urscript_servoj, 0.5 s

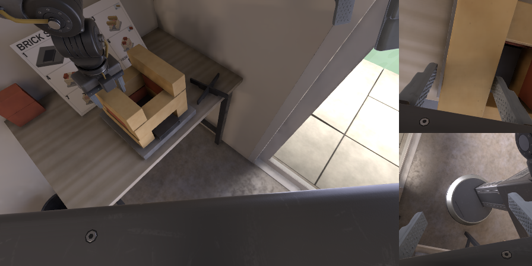R joints 165 8 -138 112 -73 81 -105, 320 -214 1246, -41 -20 -89, -90 25 35, 110. L joints 113 27 -121 114 -70 3 38, 506 237 931, 12 12 -99, 69 -72 0, 74. Torso joints 702. Base. Camera 115 -5 1379, 47 -4 -88, -8 -100 0
servoj([2.8736, 0.1314, -2.4143, 1.9615, -1.2663, 1.4198, -1.8324]) # right
rq_move(0) # right
servoj([1.9694, 0.4648, -2.1091, 1.9956, -1.2143, 0.0513, 0.6569]) # left
rq_move(84) # left
set_torso([0.702])
set_base([0.000, 0.000, 0.0000])

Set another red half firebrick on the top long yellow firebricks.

servoj([2.8731, 0.1266, -2.4173, 1.9574, -1.2671, 1.4219, -1.8371]) # right
servoj([2.1674, 0.6537, -2.1285, 2.0386, -1.2638, 0.1409, 0.2521]) # left
rq_move(38) # left
